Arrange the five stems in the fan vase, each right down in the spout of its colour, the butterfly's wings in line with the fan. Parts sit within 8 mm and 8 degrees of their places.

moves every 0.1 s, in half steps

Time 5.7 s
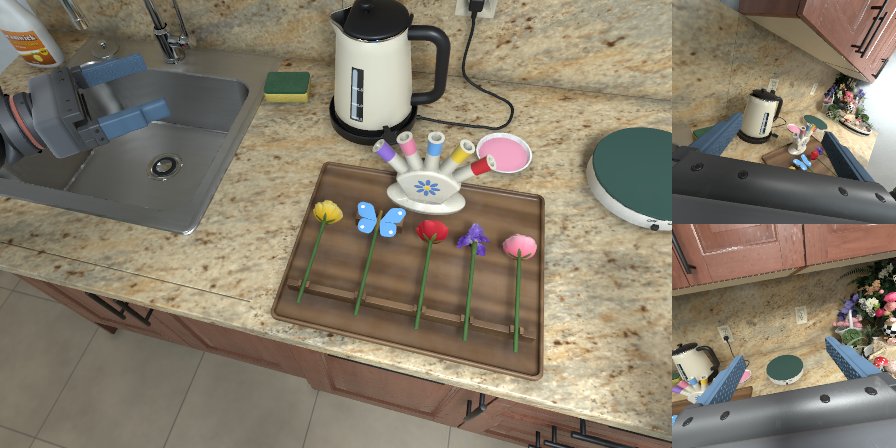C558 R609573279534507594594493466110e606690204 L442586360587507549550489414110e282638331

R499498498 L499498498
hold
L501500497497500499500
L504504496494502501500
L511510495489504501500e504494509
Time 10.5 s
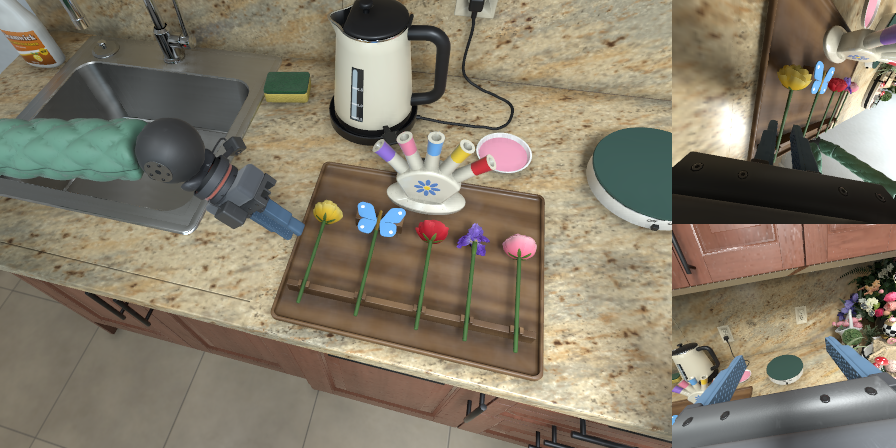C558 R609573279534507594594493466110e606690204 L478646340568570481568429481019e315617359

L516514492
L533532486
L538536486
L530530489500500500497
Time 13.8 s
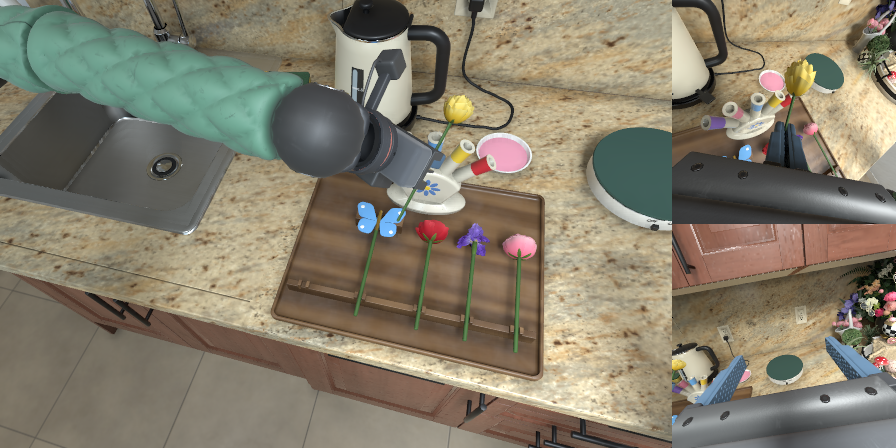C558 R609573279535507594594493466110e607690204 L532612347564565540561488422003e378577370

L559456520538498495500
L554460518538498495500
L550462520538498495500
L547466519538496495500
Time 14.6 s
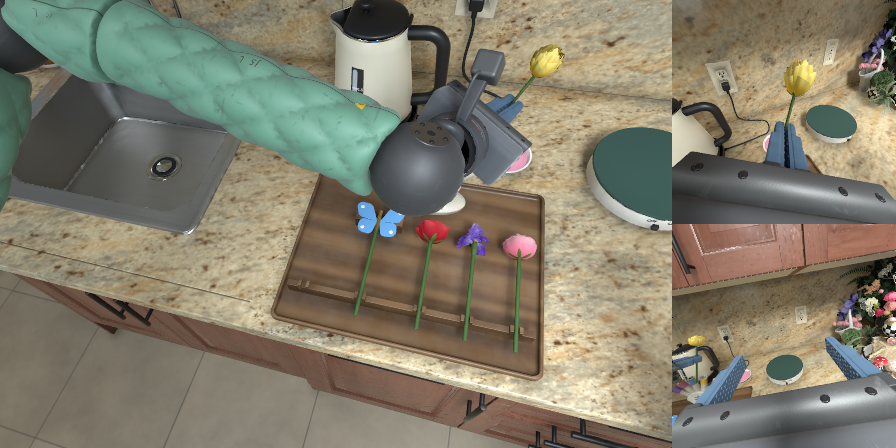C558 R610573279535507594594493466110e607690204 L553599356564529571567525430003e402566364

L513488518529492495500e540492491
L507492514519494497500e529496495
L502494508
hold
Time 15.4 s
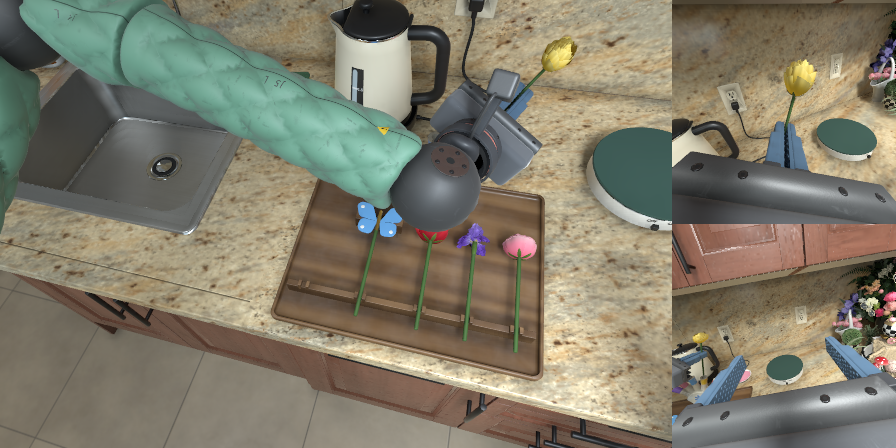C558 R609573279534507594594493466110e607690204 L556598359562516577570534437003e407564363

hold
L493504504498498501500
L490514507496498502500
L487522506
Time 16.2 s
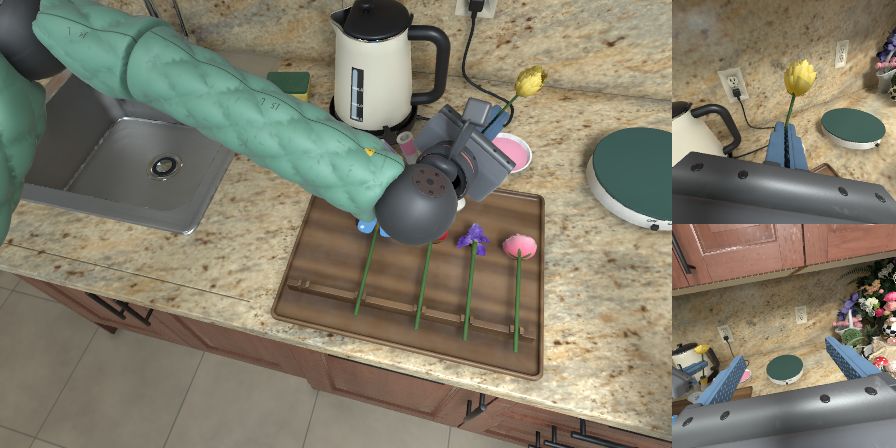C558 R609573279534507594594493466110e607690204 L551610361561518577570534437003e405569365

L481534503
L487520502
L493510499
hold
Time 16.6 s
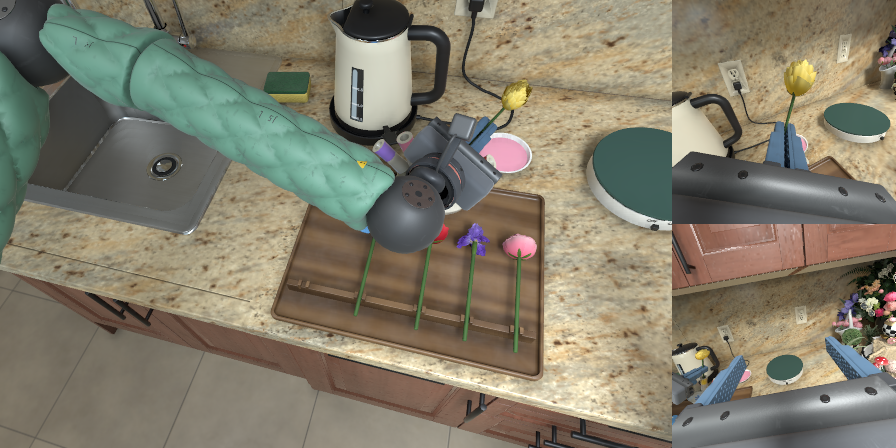C558 R609573279534507594594493466110e607690204 L550614362561518577570534437003e404573367

hold
hold
hold
L497496499500500500517
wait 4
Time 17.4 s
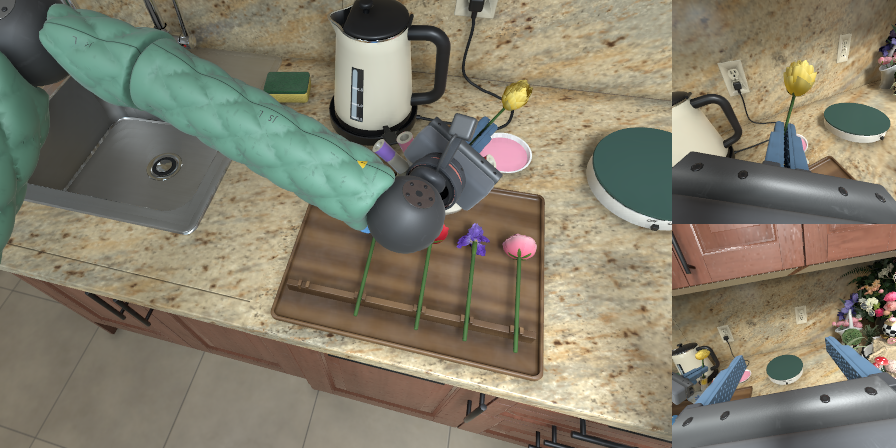C558 R609573279534507594594493466110e607690204 L550614362561518577570534437013e404573367

hold
hold
hold
L481494480
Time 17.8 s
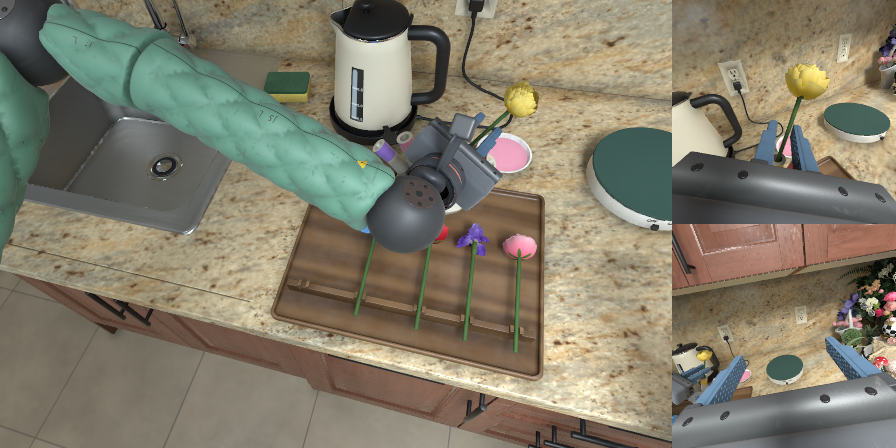C558 R609573279534507594594493466110e607690204 L550614362561518577570534437020e404573367

L465492462496500497500
L450494449484500495500
L442502446471502492500e459518512
L442506451463504489500e449528514
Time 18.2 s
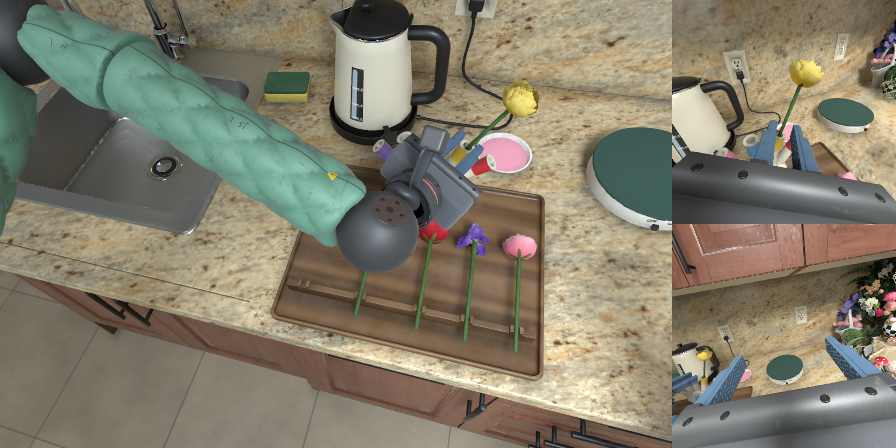C558 R609573279534507594594493466110e607690204 L540614352562524575571524433020e397573368

L448510459462504490500
L449516465462504492500
L448518468462504492500
L447522471461504493500
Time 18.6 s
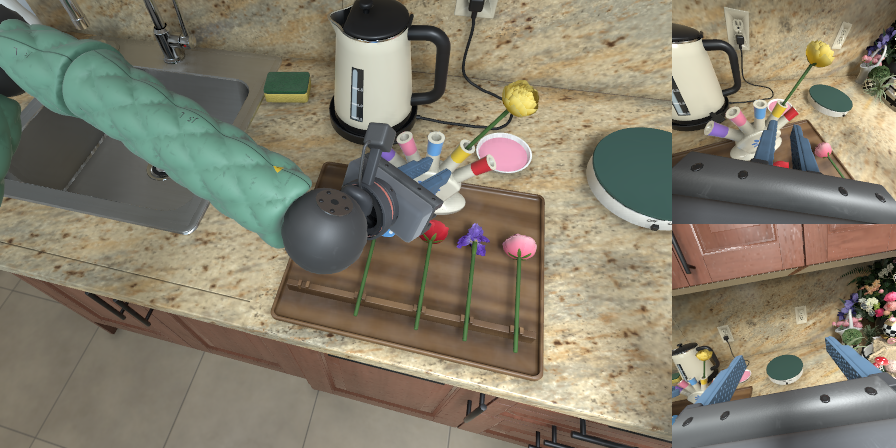C558 R609573279534507594594493466110e607690204 L529617344566540563569499428020e384581371

L448524472462504495500
L450526476462504495500
L451528478462504495500
L453530481462504496500
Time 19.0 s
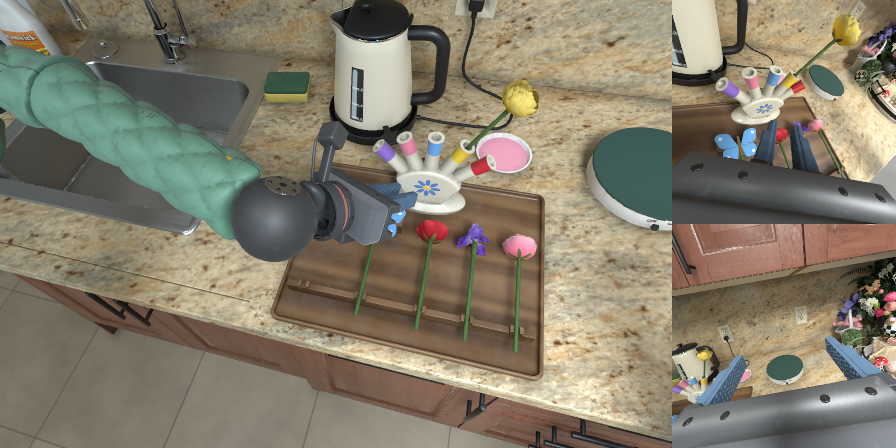C558 R609573279534507594594493466110e607690204 L518624339570554547567476430020e369590373

L453532481461504497500
L454532485461504497500
L455532487460504500500
L461530488462502501500
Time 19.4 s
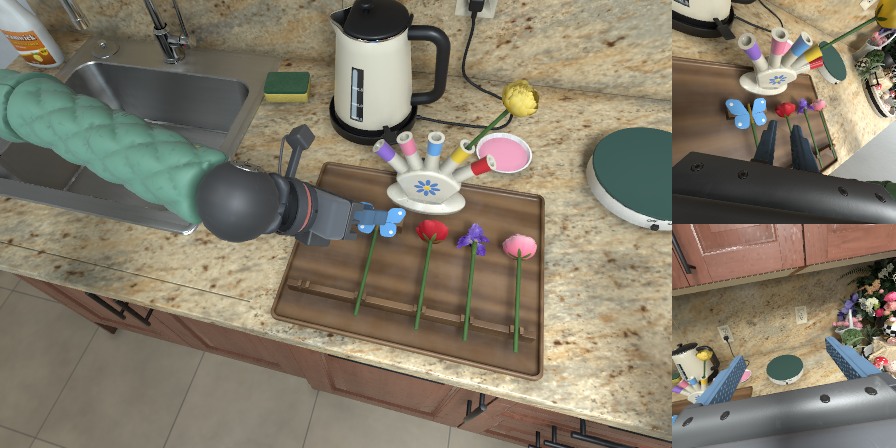C558 R609573279534507594594493466110e607690204 L509631336571565528565456438020e355599372

L463532489460500500500
L469530491460500500500
L471528492461502502500e460532491
L477526494462500501500
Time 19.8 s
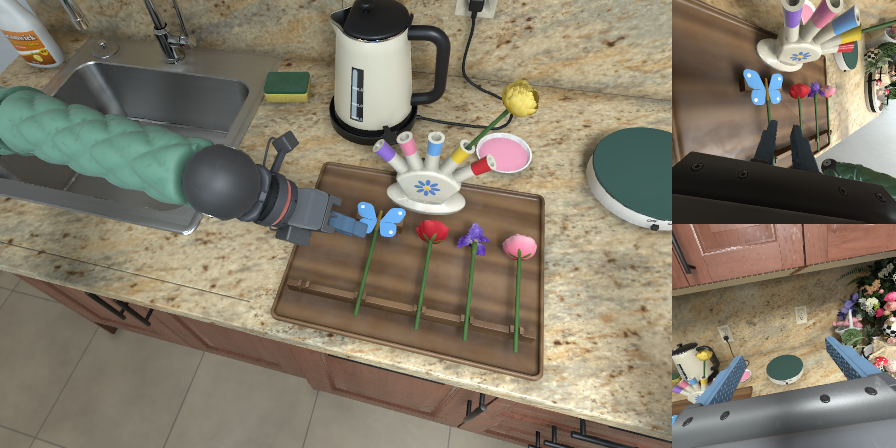C558 R609573279534507594594493466110e607690204 L502638334570571507565440454020e344607371

L479524495461498502500
L484522495462498504500
L488518495463498503500
L496514496470498502500
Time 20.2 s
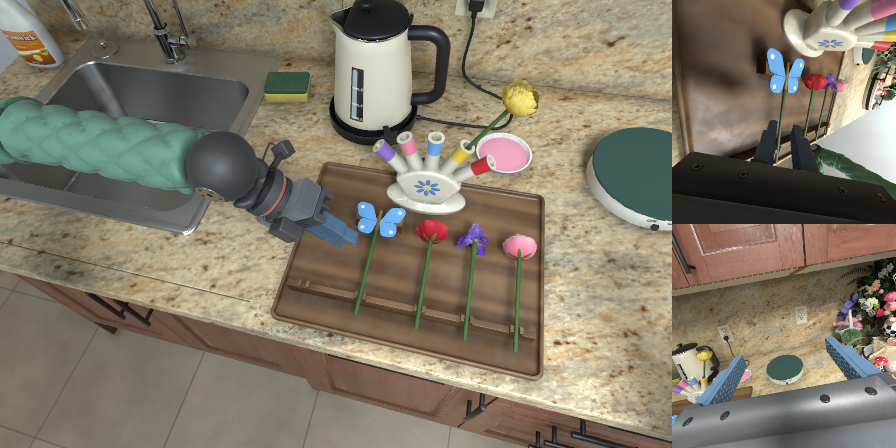C558 R609573279534507594594493466110e607690204 L499643334569572490567432471020e339614369

L499510494479498502500
L500504496489498501500
hold
L497498499500500500500
hold
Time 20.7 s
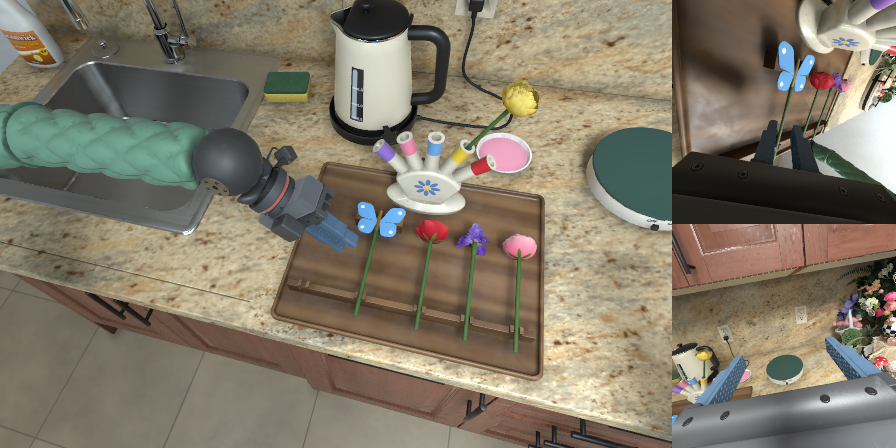C558 R609573279534507594594493466110e607690204 L499645333568571482568430482020e339617369

L501502497
L517518494500502500500
L534534487e545518513
L538540487e549520513
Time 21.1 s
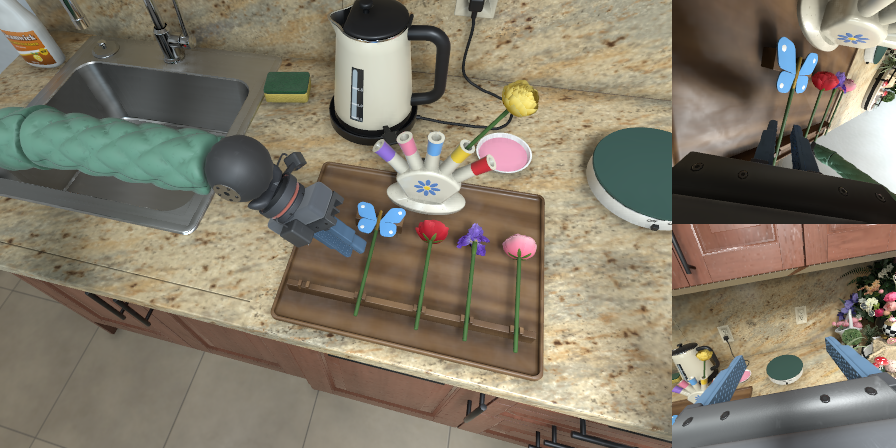C558 R609573279535507594594493466110e606690204 L503650332568571481568430481020e344619371

L532532488500500500497e539518512
L519522493
R495494498 L509506496
L501500497499500498497
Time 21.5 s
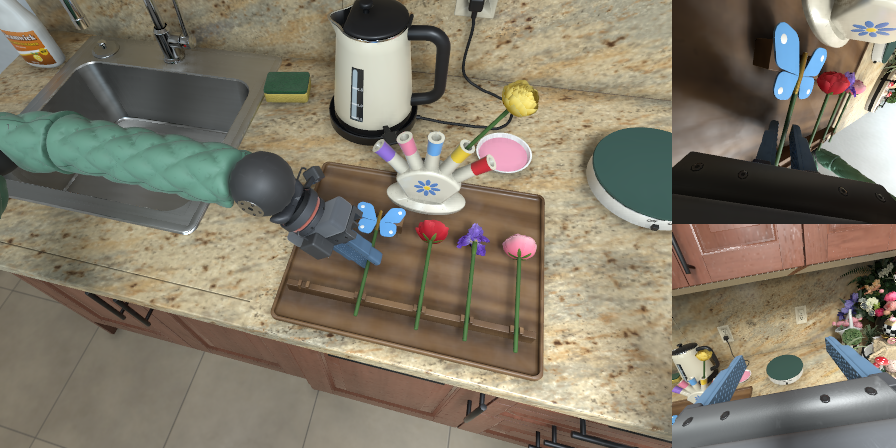C558 R609573279534507594594493466110e607690204 L508655331568571481569430481017e349621372

hold
hold
L497498499500500500497
hold
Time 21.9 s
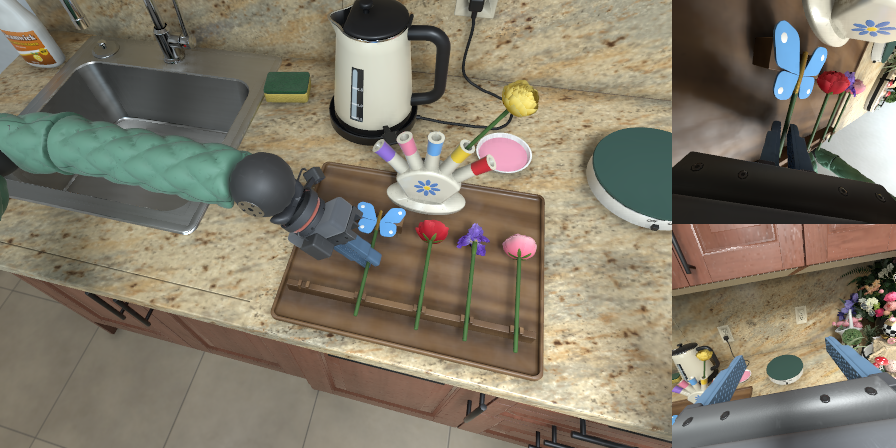C558 R609573279534507594594493466110e607690204 L508655330568571480568429481011e349621372

L497498499500500500497
hold
L497498499500500500497
hold
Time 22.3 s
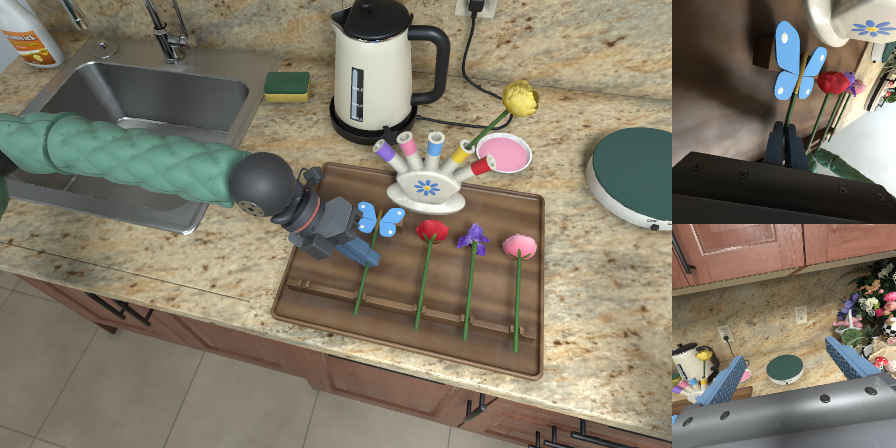C558 R609573279534507594594493466110e607690204 L508655330568571480568429481004e349621372

hold
hold
L499486498502500499500
L500470500504500500508
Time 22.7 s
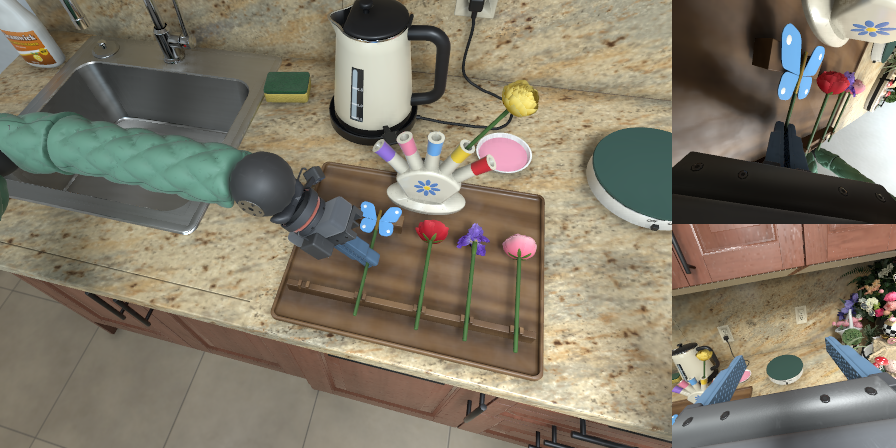C558 R609573279534507594594493466110e607690204 L509654331568571480568429481003e349621372

L505450506516500496500
L510434511528500493500
L512432514534500492500
L513438516536498491508e515456504
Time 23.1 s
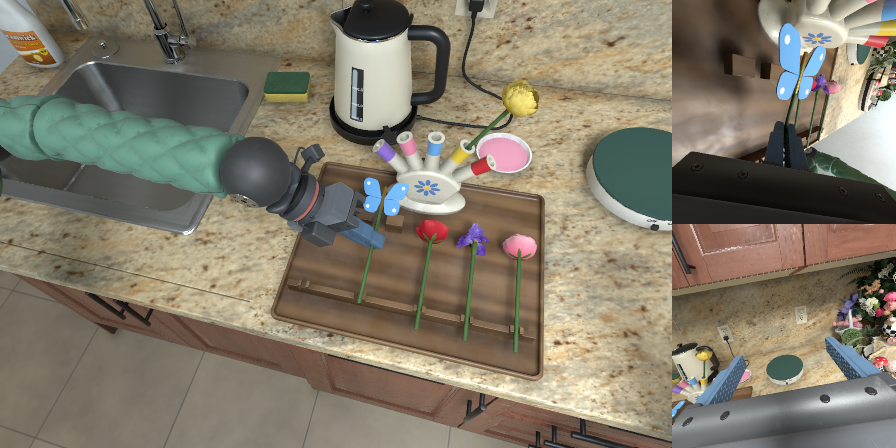C558 R609573279534507594594493466110e607690204 L511642333571570493565431469004e351613373

L516440519535498489500e517460503
L517438521536500491500e517460503
L519440524536500491500
L522438525536500491500
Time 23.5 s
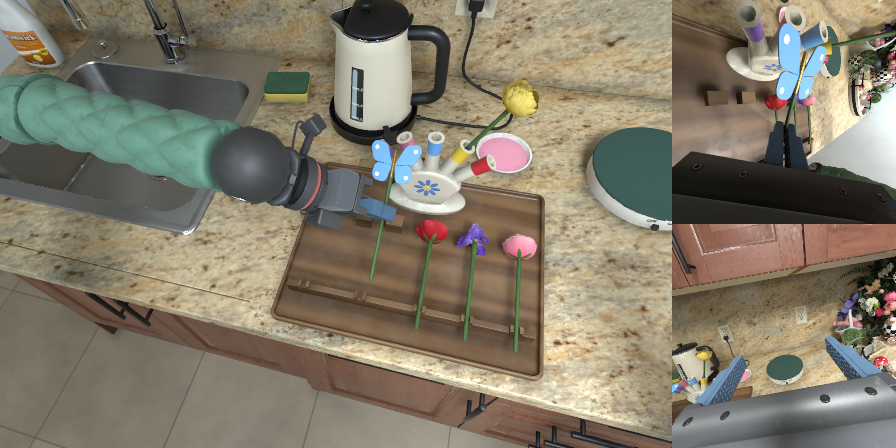C558 R609573279534507594594493466110e607690204 L515630338576564511560437451004e355603373

L522438525536500491500
L522438527535500489500
L523438529535500489500
L524440530536500491500
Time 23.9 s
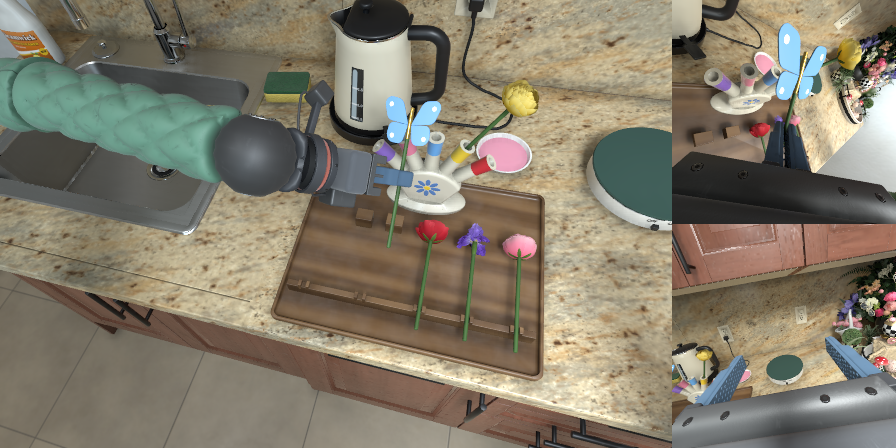C558 R609573279534507594594493466110e607690204 L521617344580553526556448436004e359597373

L524442530536498491500
L522446531535498489500
L522446531535500489500
L522450529536500491500
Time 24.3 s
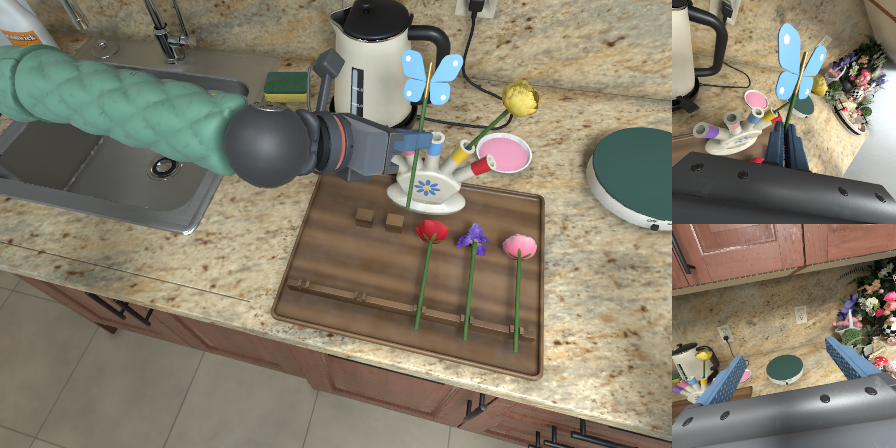C558 R609573279534507594594493466110e607690204 L527605351583539539553462424004e363593373

L522454529536500491500
L520458530537500488500
L517464529537500488500
L514470529536500491500
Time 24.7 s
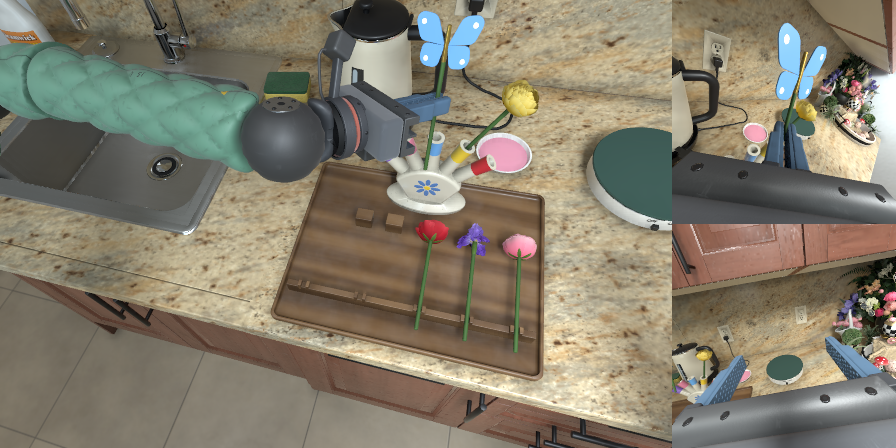C558 R609573279534507594594493466110e607690204 L532597357586521547551480416004e366593373

L513474527536500491500
L512478523533500490500
L507486519527500491500
L505494518520500495500
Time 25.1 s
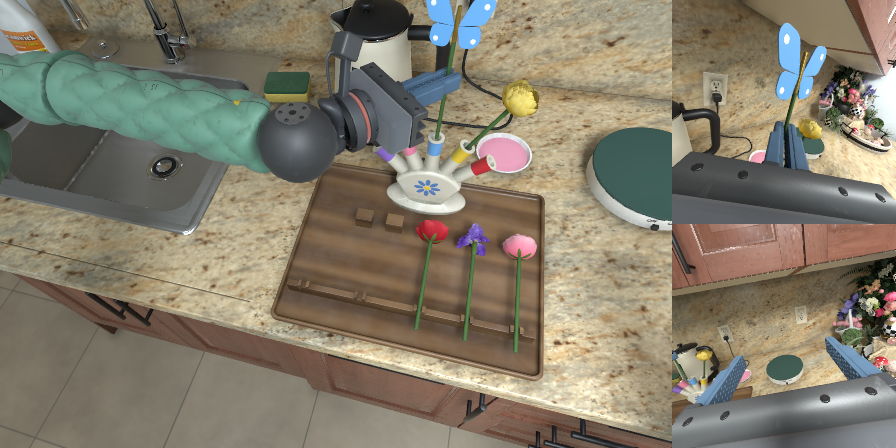C558 R609573279534507594594493466110e607690204 L535593363587504550550497413004e367597374

hold
hold
L496496497
hold
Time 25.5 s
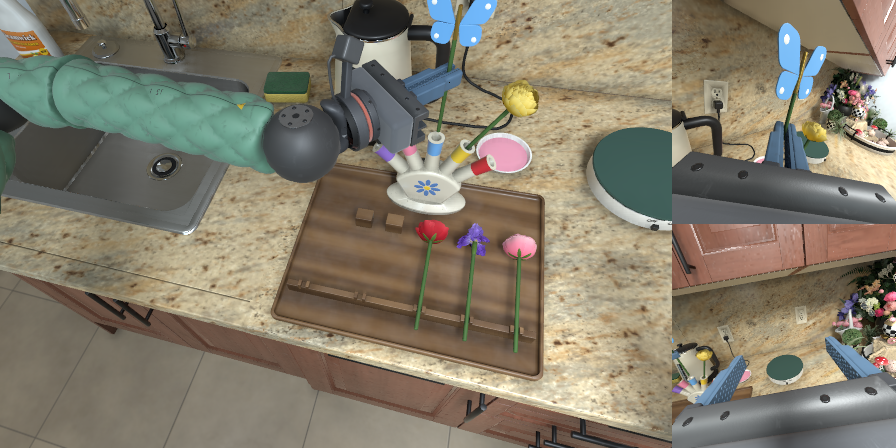C558 R609573279534507594594493466110e607690204 L535593364587501550550500413004e368599374

L497498499
L498508501500496500500
L498518501499492503500
L497524499499490503500
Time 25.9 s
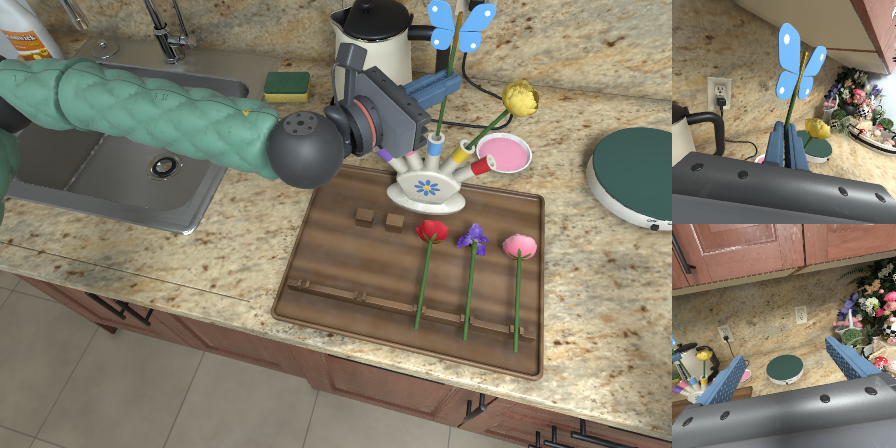C558 R609573279534507594594493466110e607690204 L536596365585502553553501415004e369599374

L496530500498490501500
L496542500500490500500e521530505
L496552500500490500500e519538506
L496548500500490500500e522536504
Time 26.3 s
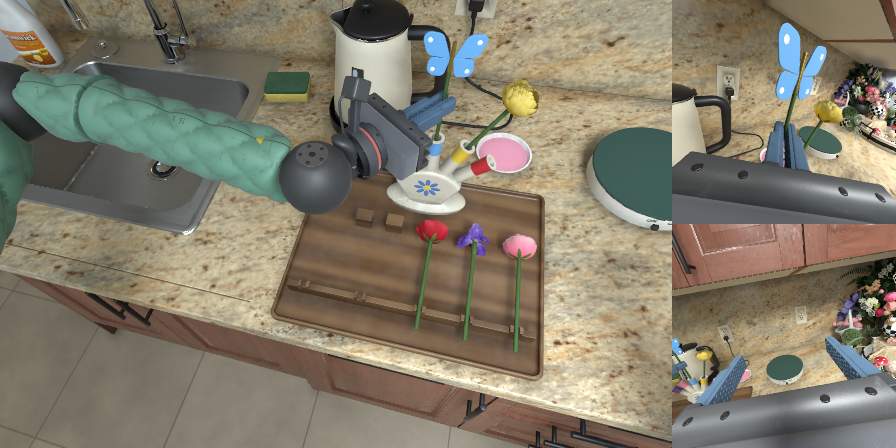C558 R609573279534507594594493466110e607690204 L535606365580503559559500420004e372604375

L497540499500492500500e520532504
L497522499e516522501
L497510499e507514501
hold
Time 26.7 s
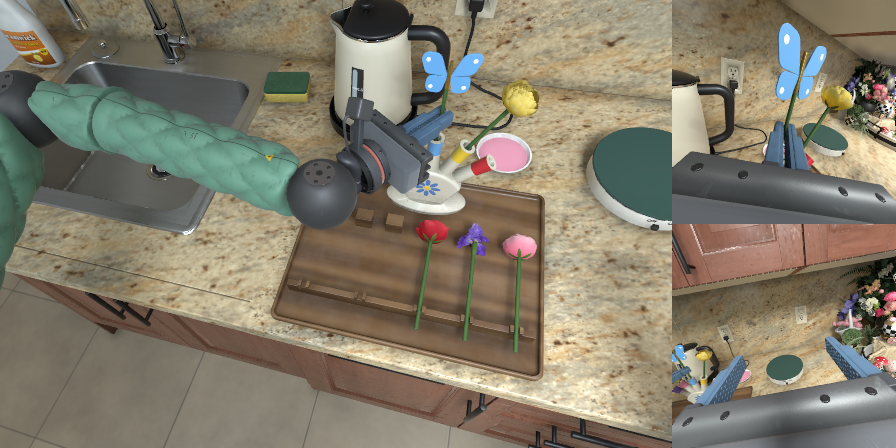C558 R609573279534507594594493466110e607690204 L535611365579503561561500421004e374609376

hold
hold
L497498499500500500516
hold
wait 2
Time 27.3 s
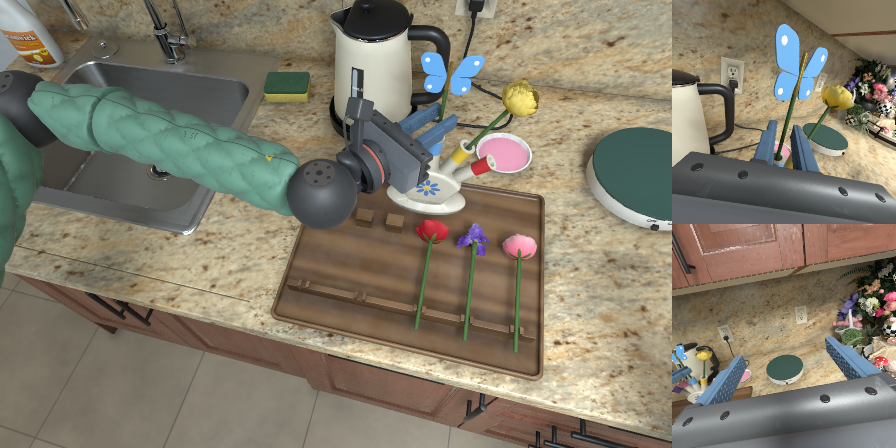C558 R609573279534507594594493466110e607690204 L535611365579503561561500421020e374609376

hold
hold
hold
L480496483499500498500
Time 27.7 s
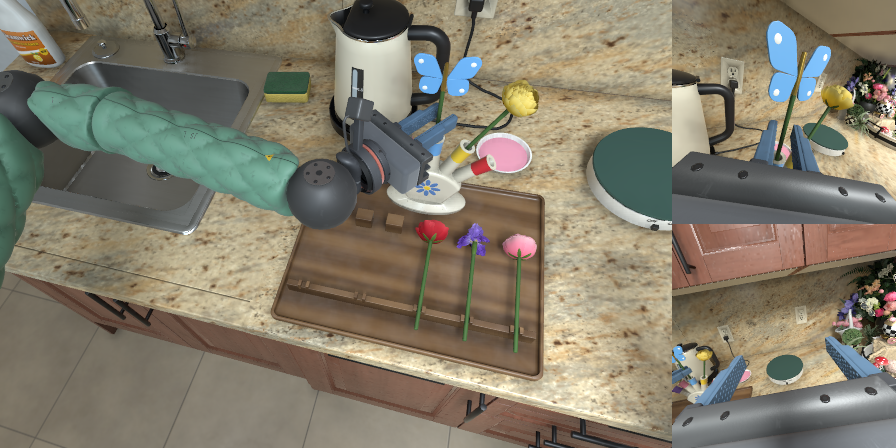C558 R609573279534507594594493466110e607690204 L535611365579503561561500421020e374609376

L461498468496500497500
L451504455485506496500
L450508449473512496500
L456512453469512496500
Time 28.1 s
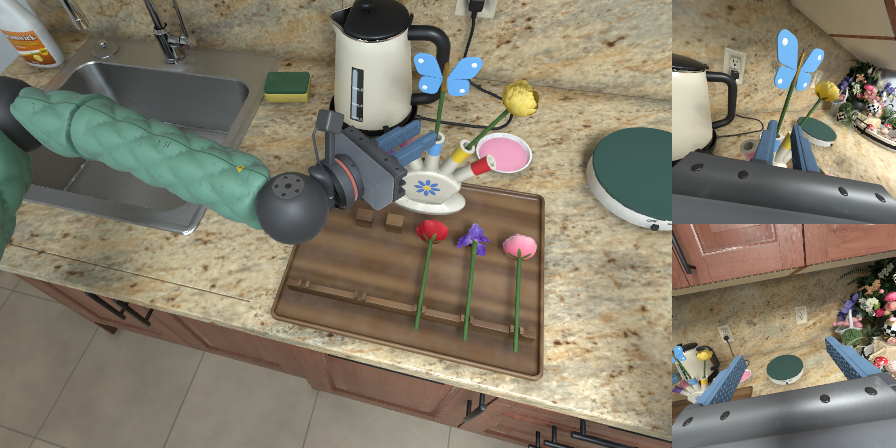C558 R609573279534507594594493466110e607690204 L526612357582507557558490419020e366611375

L465516457464514496500
L473518460463514498500
L475520463466512499500
L478524462465514502500
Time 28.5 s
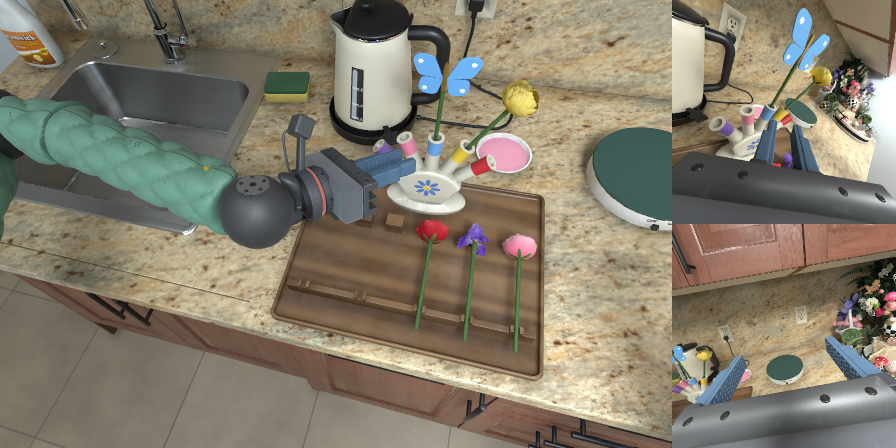C558 R609573279534507594594493466110e607690204 L520617348587520546550468419020e358614374

L479528463466514504500
L483528466464512505500
L487530466463510507500
L493532468466510508500
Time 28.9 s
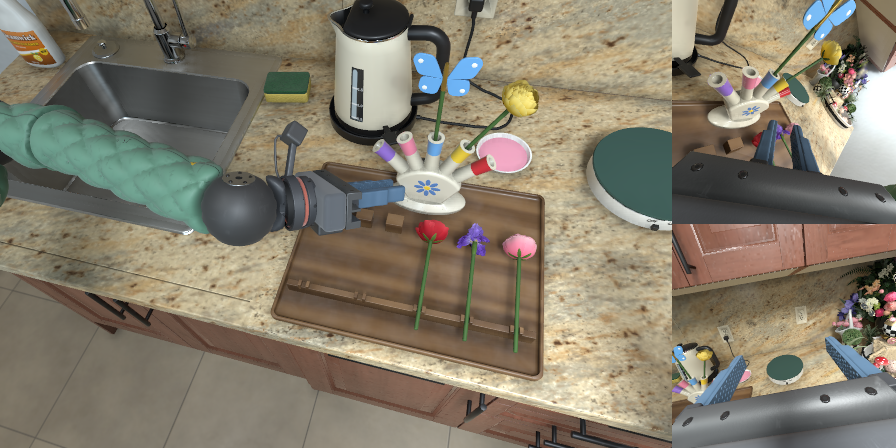C558 R609573279534507594594493466110e607690204 L517624341589534531545449426020e353615373

L495532469467510510500e496490497
L496532470465508511500
L497532472464508513500
L501536475464506513500
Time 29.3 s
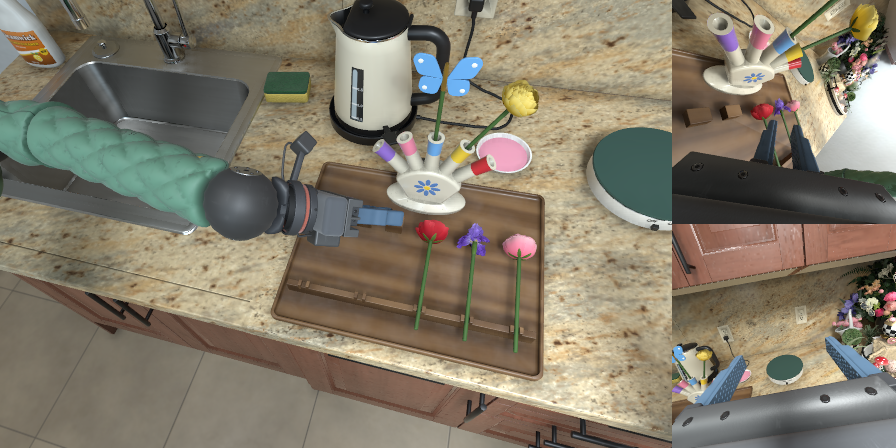C558 R609573279534507594594493466110e606690204 L516631335587547515545435439020e352613373

L503532479465504515500
L504530480466502517500
L504526480466502517500
L504524482468500516500
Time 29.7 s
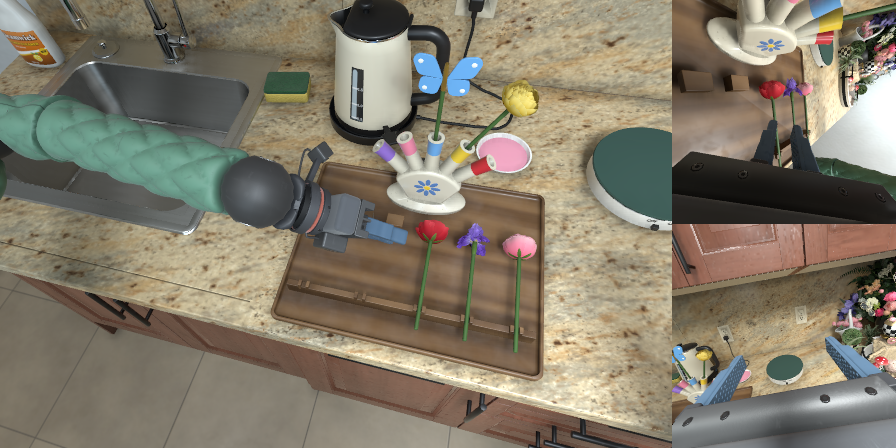C558 R609573279534507594594493466110e606690204 L518639331581559499553428456020e355612373

L506522486468498516500
L507520487469496518500
L505518488469496518500
L504512491476496514500
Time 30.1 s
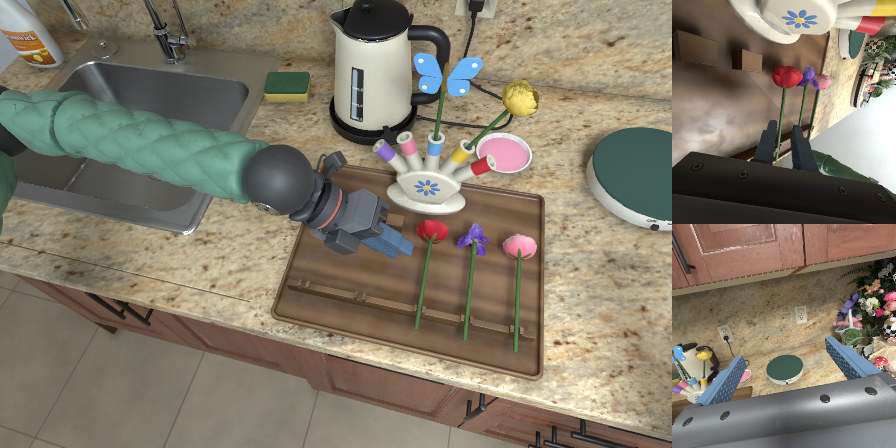C558 R609573279534507594594493466110e606690204 L519644328572568486563427474020e360612374

L505508493483496511500
L503504496490498507500
hold
hold
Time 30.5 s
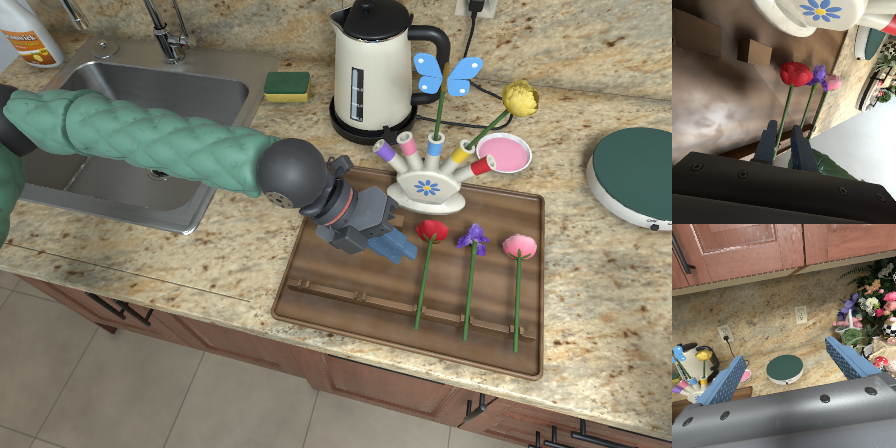C558 R609573279534507594594493466110e606690204 L520645327568570481568429482020e363613375

hold
L517516494501500497500
L537536488
L541542488e550524506
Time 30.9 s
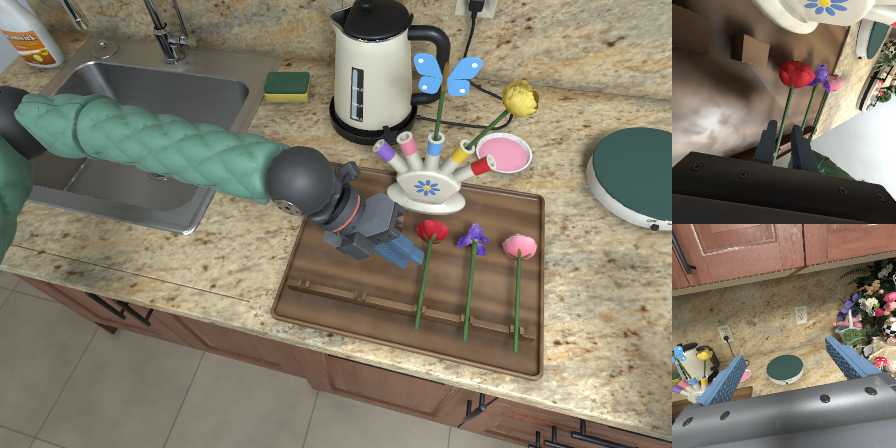C558 R609573279535507594594493466110e606690204 L524649326569570481567428482020e367615375

L533532490500500500497
L521518492
L507508496
L500502496501500497497
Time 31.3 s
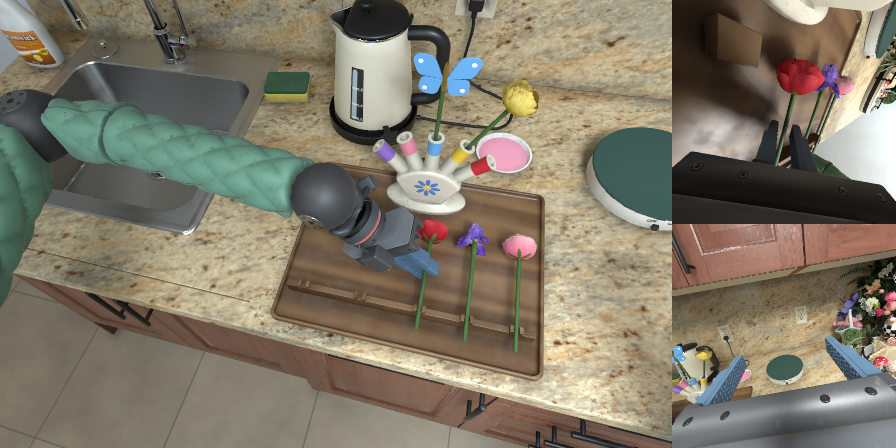C558 R609573279534507594594493466110e607690204 L530655325569570481567429482017e372618376

hold
L499498498500500500500
L500498500500500500497
hold
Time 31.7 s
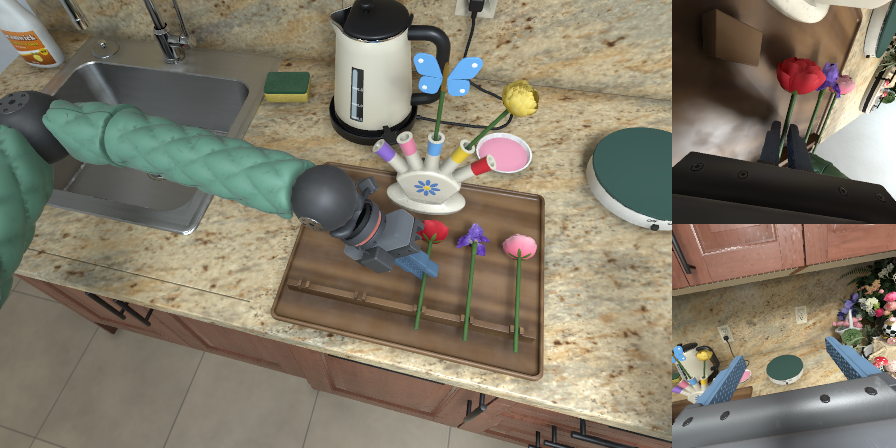C558 R609573279534507594594493466110e607690204 L530655325569569481567428481011e373618376

L496496497500500500497
L496496497
L497496499500500500497
L497498499
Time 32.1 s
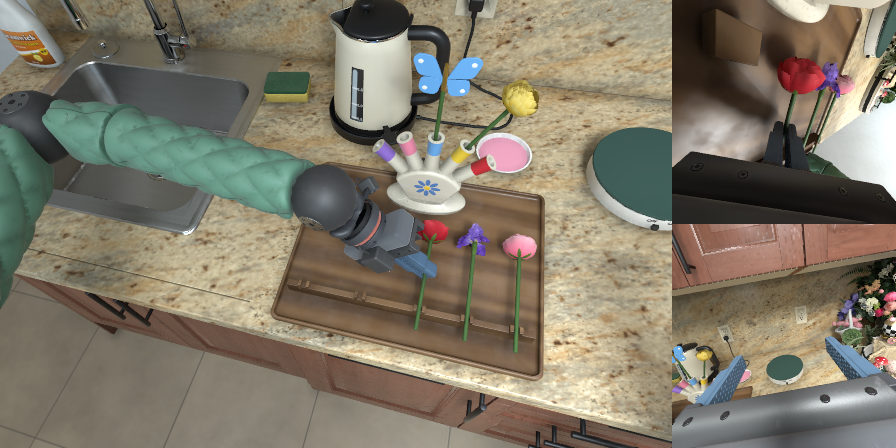C558 R609573279534507594594493466110e607690204 L530655325569570481567428481004e373618376

hold
hold
L496484500502498499500
L493468504503496501508
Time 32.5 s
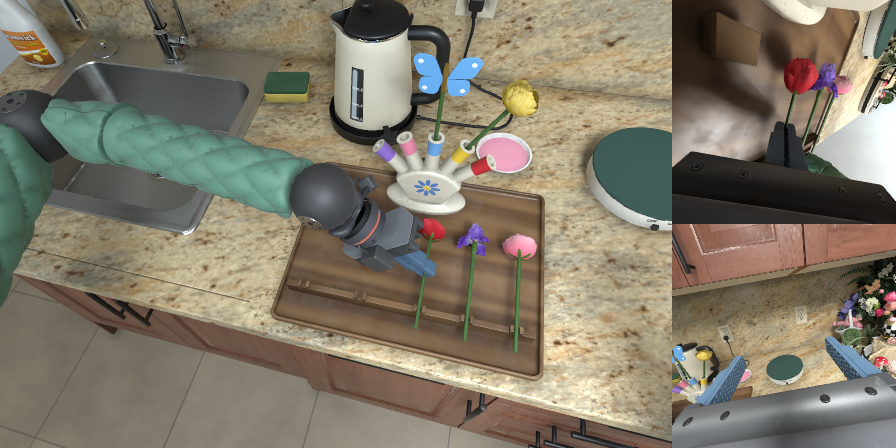C558 R609573279534507594594493466110e607690204 L530653325570570482567428482003e372618376

L487454511510488502500
L482446518519478502500
L476446523523472502500
L471450528525470501500
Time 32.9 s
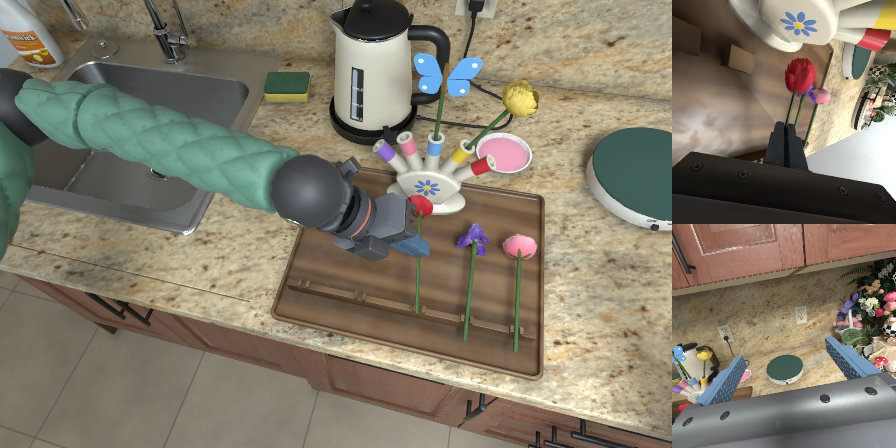C558 R609573279534507594594493466110e607690204 L526643330570571503571431484003e371607375

L467452532524472499500
L464452536524472499500
L462454539525472501500
L461452542527474500500
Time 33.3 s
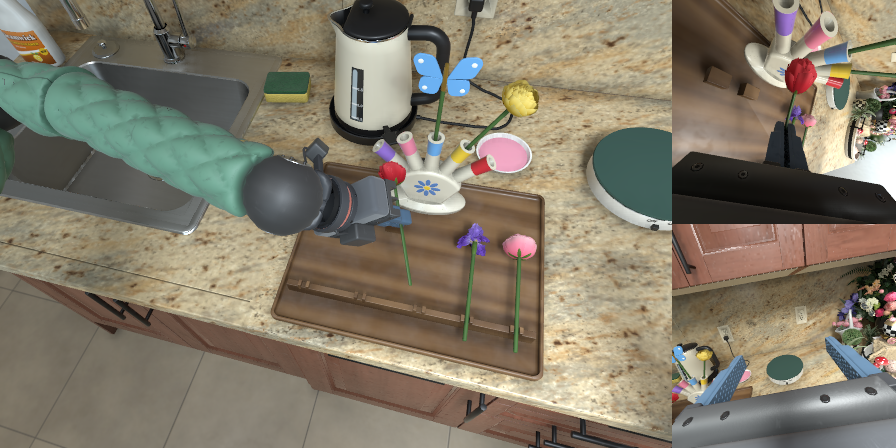C558 R609573279534507594594493466110e607690204 L519633338567568531574434486003e368597374

L459454543529474499500e487458493
L458456546528474497500e489464492
L456456547528474497500e486470494
L455458549528476497500e485472492
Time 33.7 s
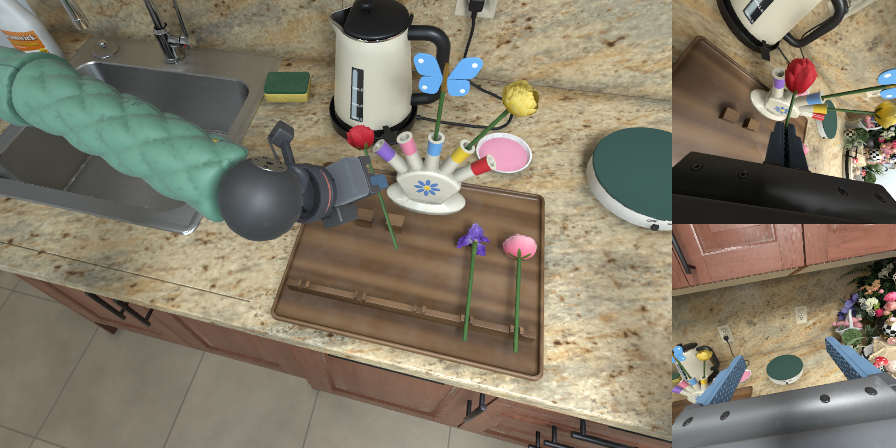C558 R609573279534507594594493466110e607690204 L510624348560558555575435486003e364589372

L455460549528476497500
L457460548530476496500
L461466547529476495500
L462466548529476495500
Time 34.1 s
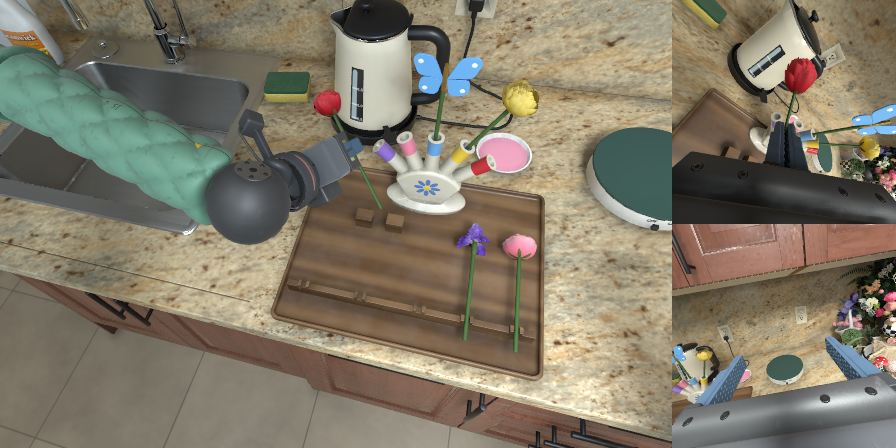C558 R609573279534507594594493466110e607690204 L502617359551542576575435486003e361584370

L464470545528478493500
L466472544530478492500
L471476541530478492500
L477478538529478490500
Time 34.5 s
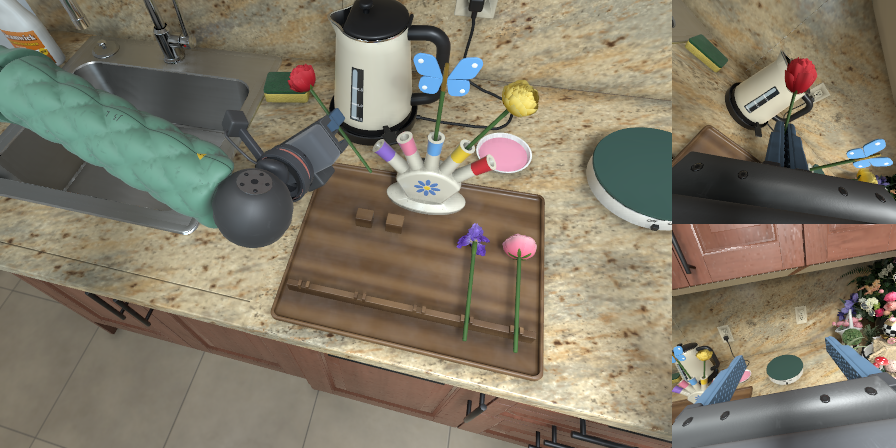C558 R609573279534507594594493466110e607690204 L496611369539521590573434484003e360583370

L481482534530478489500e527500504
L484486530528478488500e534502505
L492490524522484491500
L496496518514490493500
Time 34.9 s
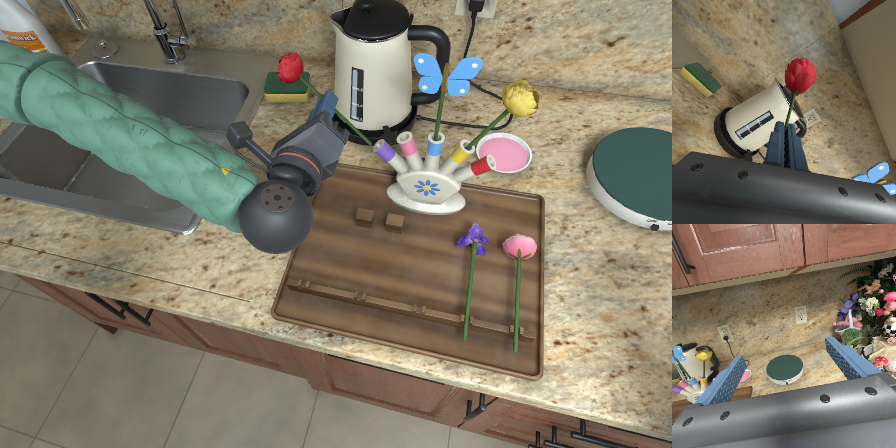C558 R609573279534507594594493466110e607690204 L494609376527502596570431481003e365582371

L498498510507494496500
L496498502
hold
hold
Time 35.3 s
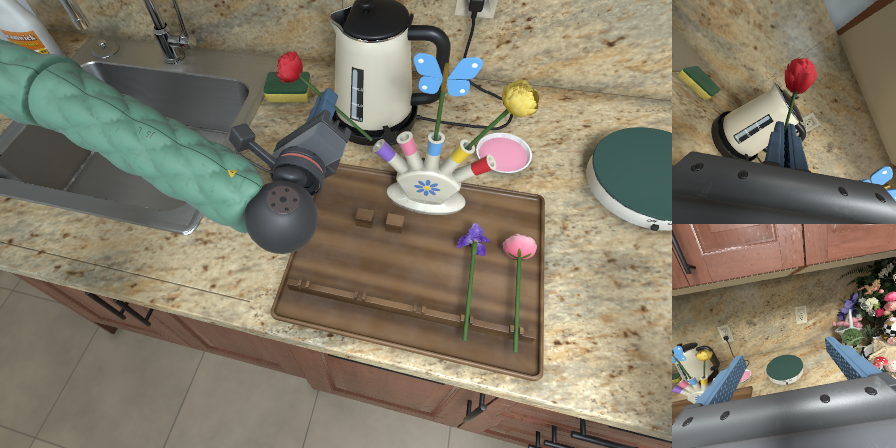C558 R609573279534507594594493466110e607690204 L494609376525500597570431481003e366583371

L507504496
L515514495500502500500
L520518495
L520520495
